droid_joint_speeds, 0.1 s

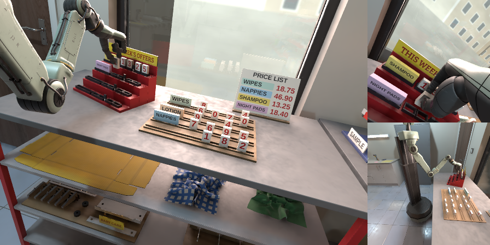R joints -53 25 112 -26 -91 22, 517 451 1018, 23 8 -97, 92 32 24, 0, tips 20 42 149, 22 69 150, 8 54 78, -13 51 69. Torso joints 624. Base. Camera 173 -541 1269, 55 70 -46, 82 -56 14

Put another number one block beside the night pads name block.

[-0.04, -0.01, -0.03, -0.03, 0.02, 0.04, 1.00, 0.000, 0.000, 0.000, 0.000, 0.000, 0.000, 0.000, 0.000, 0.000, 0.000, 0.000, 0.000, 0.000, 0.000, 0.000, 0.00]
